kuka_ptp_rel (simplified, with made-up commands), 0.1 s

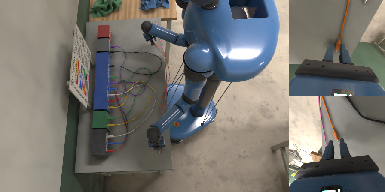R joints 22 -19 122 -16 -108 41, 258 -351 902, -18 -21 -96, 90 35 -25, 22. L joints 43 -10 111 -12 -99 44, 267 451 877, -12 16 -98, -99 1 12, 23. Torso joints 771. Base. Camera 276 700 2343, 4 -38 -92, -100 4 -6

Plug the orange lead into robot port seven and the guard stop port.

R: PTP_REL {A1 -0.91, A2 -0.74, A3 0.11, A4 -0.17, A5 0.83, A6 -1.41}
L: PTP_REL {A1 0.03, A2 -0.06, A3 -0.34, A4 0.01, A5 0.41, A6 0.06}
